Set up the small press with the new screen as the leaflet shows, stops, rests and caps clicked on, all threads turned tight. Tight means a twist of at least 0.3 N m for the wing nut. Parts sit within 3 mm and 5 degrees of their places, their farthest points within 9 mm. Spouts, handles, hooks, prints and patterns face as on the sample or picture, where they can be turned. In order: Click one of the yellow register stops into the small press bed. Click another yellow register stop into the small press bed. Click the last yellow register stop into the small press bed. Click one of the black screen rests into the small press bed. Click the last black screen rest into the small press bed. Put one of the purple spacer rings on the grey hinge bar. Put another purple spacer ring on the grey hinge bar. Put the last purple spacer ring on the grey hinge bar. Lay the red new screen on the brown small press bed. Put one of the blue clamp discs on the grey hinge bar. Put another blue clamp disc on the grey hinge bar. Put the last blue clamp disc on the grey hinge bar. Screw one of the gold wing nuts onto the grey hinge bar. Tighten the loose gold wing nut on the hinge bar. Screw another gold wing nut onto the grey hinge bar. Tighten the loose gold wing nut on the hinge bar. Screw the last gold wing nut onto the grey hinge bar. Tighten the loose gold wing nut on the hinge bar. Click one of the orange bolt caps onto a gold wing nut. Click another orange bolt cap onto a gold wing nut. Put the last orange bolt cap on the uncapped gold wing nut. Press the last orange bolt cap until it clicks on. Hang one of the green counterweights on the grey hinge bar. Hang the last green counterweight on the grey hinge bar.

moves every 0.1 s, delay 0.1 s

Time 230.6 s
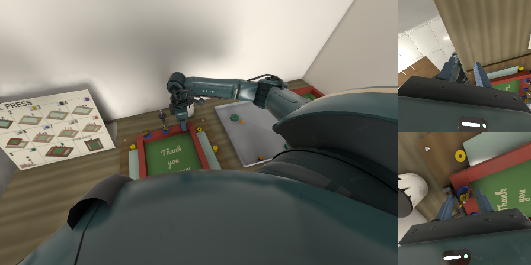C553 R479624349500600500538500407051e553565334 L385586247500600500525500597045e374538173 E469553

R500500500499443499500
R500499501499443500500
R500500501500443500500
R500500500500443500500
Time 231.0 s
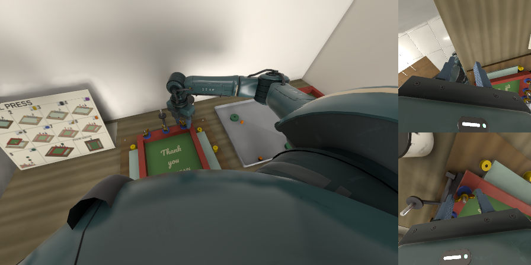C553 R479623349500600500594500467051e554562335 L385586247500600500525500597045e374538173 E469553

R500500500500444499500
R500500500500444499500
R500500500500443499500
R500500500499445499500
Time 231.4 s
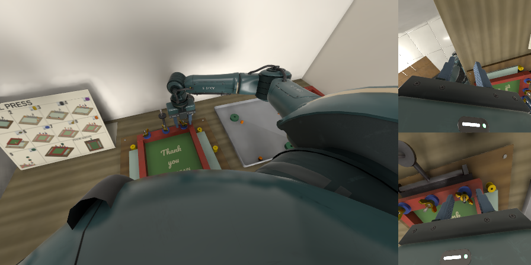C553 R479624349500600500588500548051e553559336 L385586247500600500525500597045e374538173 E469553

R500500500499450499500
R499500500500464500500
R500500500500483500500
R500499500500495500500
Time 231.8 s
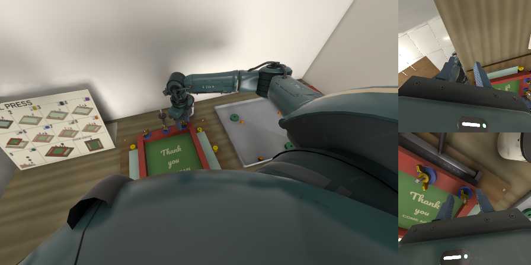C553 R479624349500600500543500590051e553558336 L385586247500600500525500597045e374538173 E469553

hold
R500500500
R500500501500501500460
R500500500500500500460
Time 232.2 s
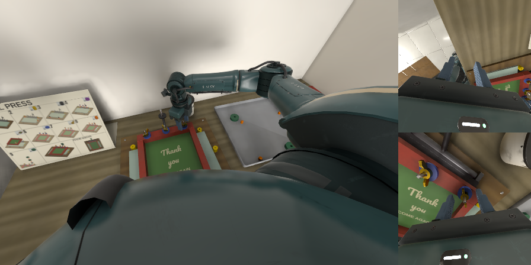C553 R479623349500600500542500591051e553558336 L385586247500600500525500597045e374538173 E469553

R500500500500500500460
R500500500500500500463
hold
hold
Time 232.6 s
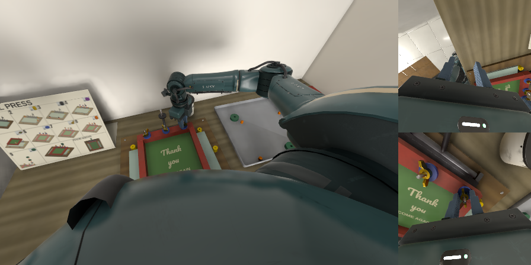C553 R479623349500600500542500591017e553558337 L385586247500600500525500597045e374538173 E469553

hold
hold
R500500500500509500500
R500500500500524500500
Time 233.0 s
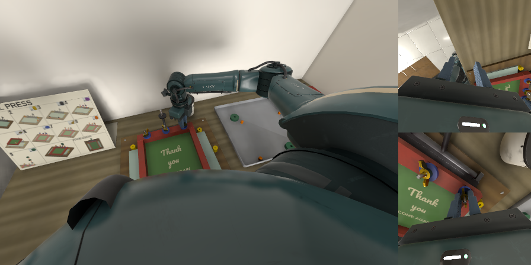C553 R479623349500600500546500589017e553558336 L385586247500600500525500597045e374538173 E469553

R500500500501539500500
R500500500501549501500
R500500500500554501500
R501500500500556501500
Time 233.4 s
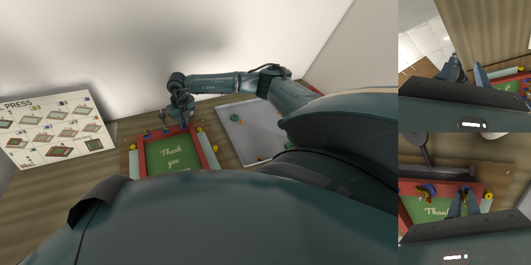C553 R479623349500600500592500540016e553560336 L385586247500600500525500597045e374538173 E469553

R501500500500556501500
R501501500500556500500
R500501500500556500500
R500501500501556501500
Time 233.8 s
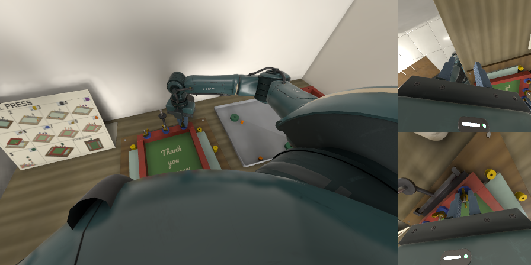C553 R479623349500600500591500460016e553563335 L385586247500600500525500597045e374538173 E469553

R501501500501556501500
R501501499500556501500
R500501499500556501500
R500501499501556500500
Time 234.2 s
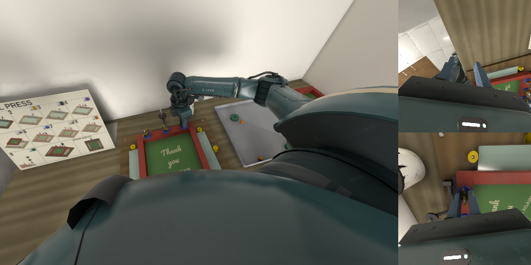C553 R479623349500600500541500409016e553565334 L385586247500600500525500597045e374538173 E469553

R500501499501556500500
R500501499501556501500
R500501499501556501500
R500501499500556500500
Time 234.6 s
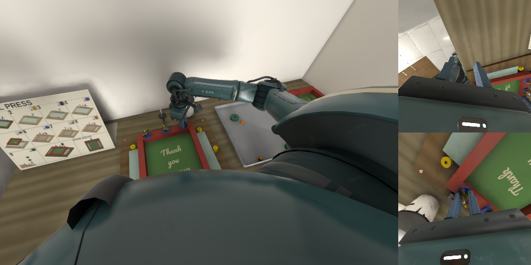C553 R479624349500600500460500408016e553568333 L385586247500600500525500597045e374538173 E469553

R500501499500556500500
R500501499500556500500
R500501499500555500500
R500501499501555500500e498513493
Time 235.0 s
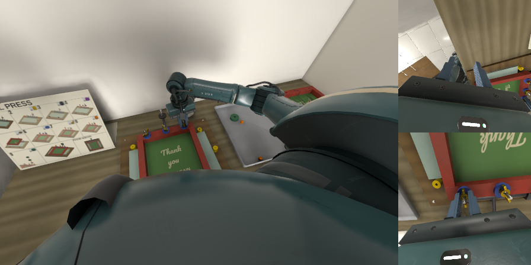C553 R479624349500600500403500477016e552573331 L385586247500600500525500597045e374538173 E469553

R500501499501556501500
R500501499500556501500
R500501499500556501500
R500501500500556500500
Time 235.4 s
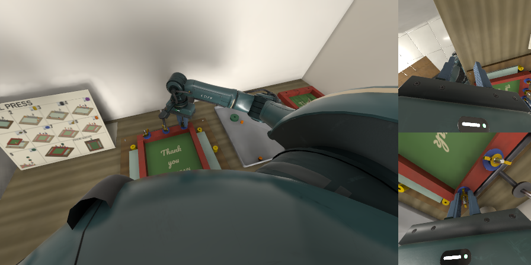C553 R479624349500600500417500556016e551578328 L385586247500600500525500597045e374538173 E469553

R500501500500556500500
R500501500500556501500
R500501500501554501500
R501501499501549500500
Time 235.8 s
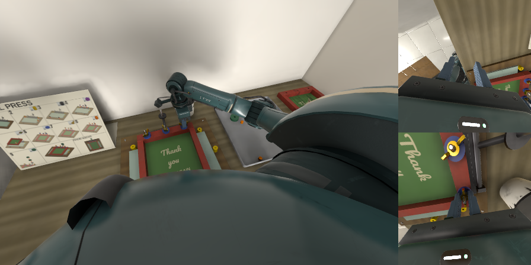C553 R479624349500600500485500599016e549583325 L385586247500600500525500597045e374538173 E469553

R501501499501536500500
R501501500500517500500
hold
hold
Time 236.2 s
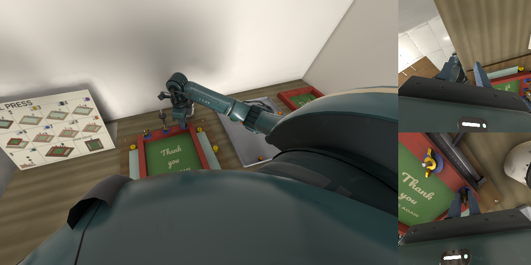C553 R479624349500600500517500598016e548585324 L385586247500600500525500597045e374538173 E469553

R501501499500500500500
hold
hold
R501501500500499500534
hold
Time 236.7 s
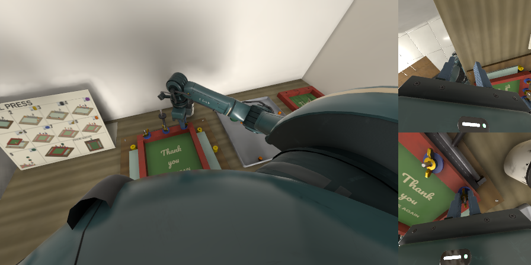C553 R479624349500600500518500598018e548585323 L385586247500600500525500597045e374538173 E469553

R500500500
hold
hold
hold
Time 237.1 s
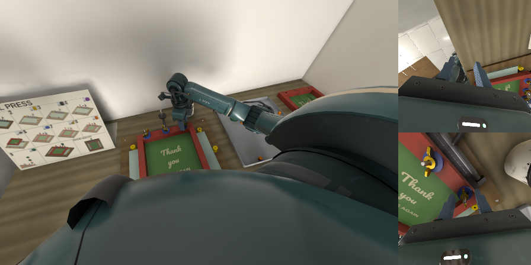C553 R480624349500600500517500598050e549585323 L385586247500600500525500597045e374538173 E469553

R500500500500491500500
R499500500500476500500
R499499501500461500500
R500500501500451499500
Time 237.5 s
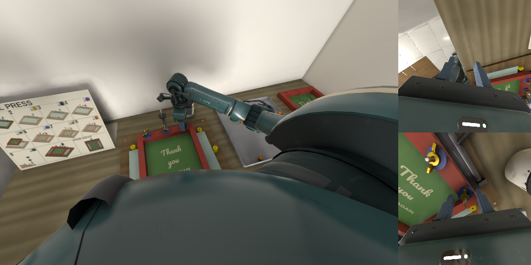C553 R479624349500600500493500600050e549583325 L385586247500600500525500597045e374538173 E469553

R500500500500446499500
R500500499500444500500
R500499500499443500500
R500500500499443499500
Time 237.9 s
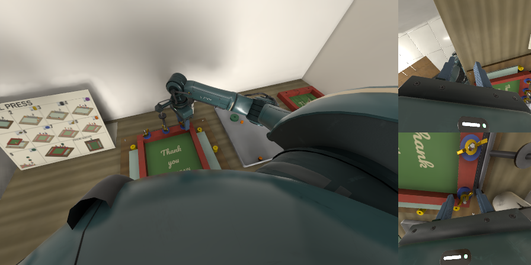C553 R479624349500600500424500565050e551578328 L385586247500600500525500597045e374538173 E469553

R500500500500444500500
R500500500500444500500
R500500500500444500500
R500500500499444499500
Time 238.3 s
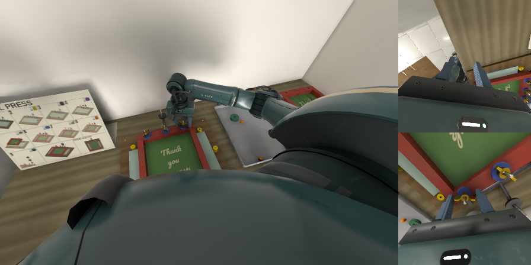C553 R479624349500600500400500497050e552574330 L385586247500600500525500597045e374538173 E469553

R500500500500443499500
R500500500500443500500
R500500500499444500500
R500499500499444499500
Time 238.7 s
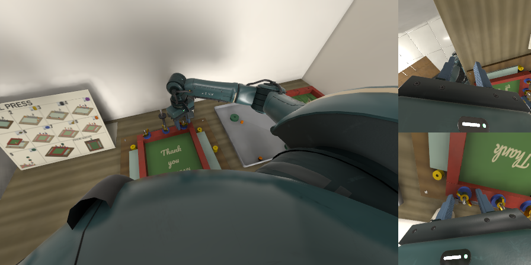C553 R479624349500600500444500417050e553569333 L385586247500600500525500597045e374538173 E469553

R500500500500444499500
R500500500500444500500
R500500500499444500500
R500499500500443500500
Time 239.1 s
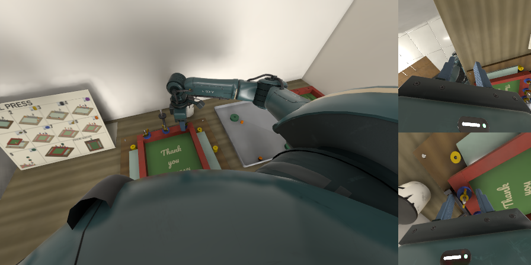C553 R479624349500600500523500403050e553565334 L385586247500600500525500597045e374538173 E469553

R500500500500443500500
R500500500500444499500
R501500501500444499500
R500500500499443499500
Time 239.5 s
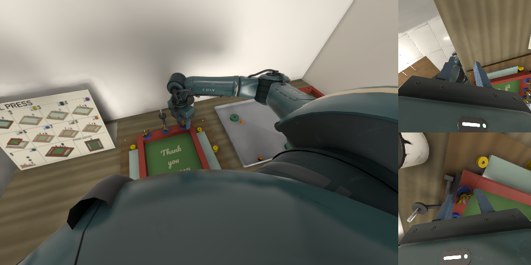C553 R479624349500600500588500452050e553562335 L385586247500600500525500597045e374538173 E469553

R500500500499443499500
R500500500500444500500
R500500501500444500500
R500500500500444499500
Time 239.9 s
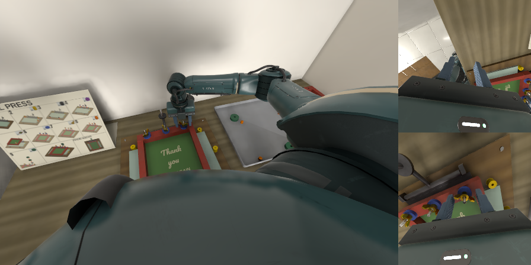C553 R480624349500600500594500533050e554560336 L385586247500600500525500597045e374538173 E469553

R499500500500446499500
R499499500500450500500
R500500500499464500500
R500500500500483500500
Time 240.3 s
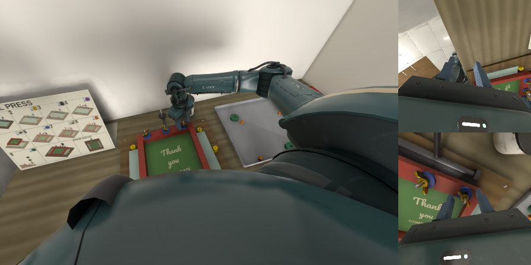C553 R479624349500600500546500589050e553558337 L385586247500600500525500597045e374538173 E469553

hold
hold
hold
R500500500500500499460
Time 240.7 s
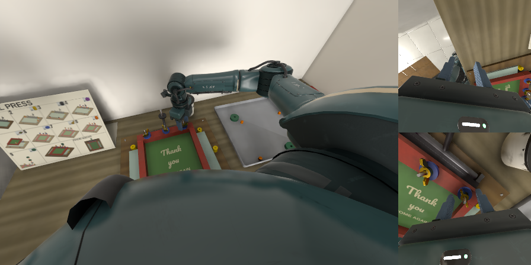C553 R479624349500600500538500592050e553558337 L385586247500600500525500597045e374538173 E469553

R500500500500500499460
R500500500500500500460
R501500500500500500464
hold
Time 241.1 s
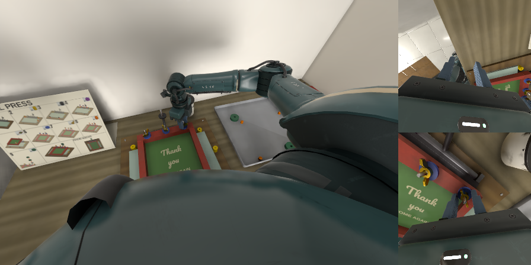C553 R479624349500600500538500592022e553557337 L385586247500600500525500597045e374538173 E469553

R500500501500500500500
hold
hold
R500500500500509500500
R500500500500524500500
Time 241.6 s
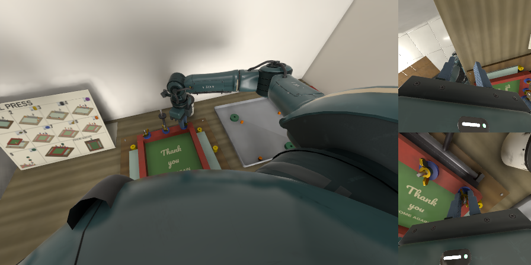C553 R479624349500600500539500592016e553558337 L385586247500600500525500597045e374538173 E469553

R500500500500539500500
R500500500500549501500
R501500500500554501500
R501500500501556501500
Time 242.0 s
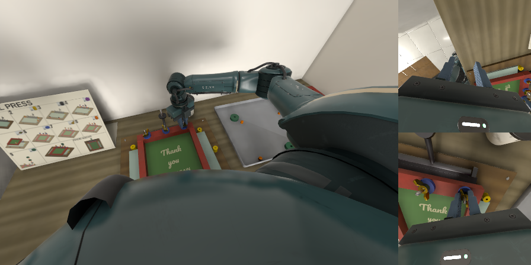C553 R479624349500600500585500553016e553560336 L385586247500600500525500597045e374538173 E469553

R501500500500556500500
R501500500500556500500
R501500500500556501500
R501500500501556501500
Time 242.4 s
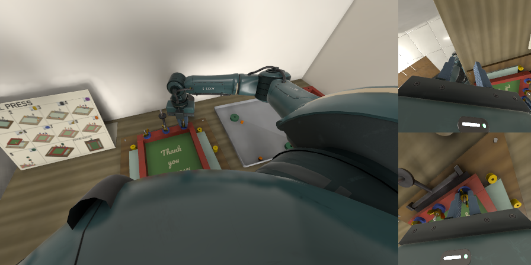C553 R479624349500600500596500473016e553562335 L385586247500600500525500597045e374538173 E469553

R501500499501556500500
R500500499500556500500
R500500499500556501500
R500500499500556501500
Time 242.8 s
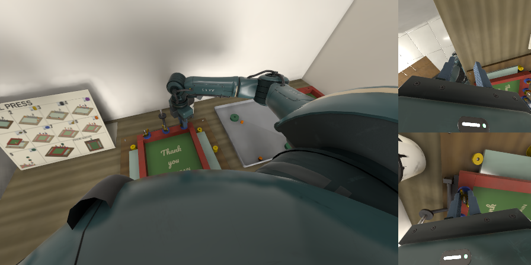C553 R479624349500600500546500411016e553565334 L385586247500600500525500597045e374538173 E469553

R500500499501556501500e500511496
R500500499501556501500
R500500499501556501500
R500500499501556500500
